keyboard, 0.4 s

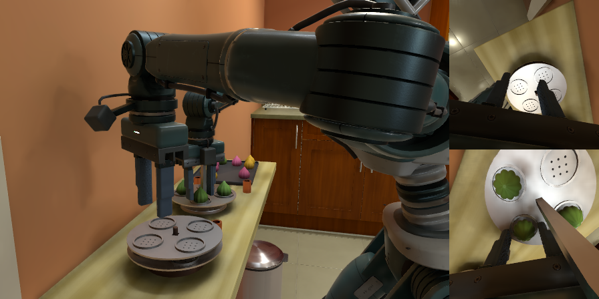R -56 275 786, 0 100 0, 81 0 58, 46. L -102 185 483, -2 100 1, -65 -2 76, 46. Base. Camera 1188, 0 21 98, 100 -1 0

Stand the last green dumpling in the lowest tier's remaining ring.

R> d2 r31
